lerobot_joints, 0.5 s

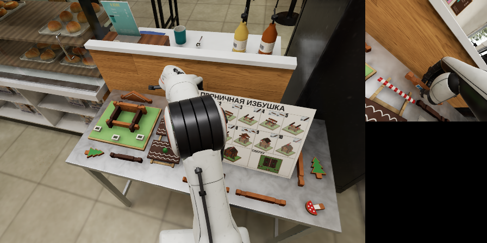R joints -11 31 92 -55 38 47, 757 55 85, -3 -16 -99, 97 -26 1, 11, tips 22 51 176, 33 84 177, 8 83 177, -14 60 80, -31 60 72. Torso joints 528. Base. Camera 60 41 837, 60 6 -80, -2 -100 -9
{"j1.pos": -10.9, "j2.pos": 31.3, "j3.pos": 92.4, "j4.pos": -55.0, "j5.pos": 37.7, "j6.pos": 47.2, "grip.pos": 8, "thumb_x.pos": 21.6, "thumb_y.pos": 51.3, "thumb_z.pos": 175.8, "index_x.pos": 33.2, "index_y.pos": 84.5, "index_z.pos": 177.5, "middle_x.pos": 8.5, "middle_y.pos": 83.4, "middle_z.pos": 177.4, "ring_x.pos": -14.4, "ring_y.pos": 60.0, "ring_z.pos": 79.9, "little_x.pos": -31.2, "little_y.pos": 59.5, "little_z.pos": 72.5, "t1.pos": 528.2, "forward.pos": 0.0, "left.pos": 0.0, "turn_left.pos": 0.0}

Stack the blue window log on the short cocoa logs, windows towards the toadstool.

{"j1.pos": -21.9, "j2.pos": 29.7, "j3.pos": 88.5, "j4.pos": -56.3, "j5.pos": 50.5, "j6.pos": 48.0, "grip.pos": 0, "thumb_x.pos": 22.6, "thumb_y.pos": 62.9, "thumb_z.pos": 172.6, "index_x.pos": 32.3, "index_y.pos": 79.7, "index_z.pos": 175.7, "middle_x.pos": 8.8, "middle_y.pos": 78.4, "middle_z.pos": 174.9, "ring_x.pos": -14.3, "ring_y.pos": 61.4, "ring_z.pos": 79.1, "little_x.pos": -30.7, "little_y.pos": 59.5, "little_z.pos": 72.3, "t1.pos": 528.1, "forward.pos": 0.1, "left.pos": -0.1, "turn_left.pos": 0.0}
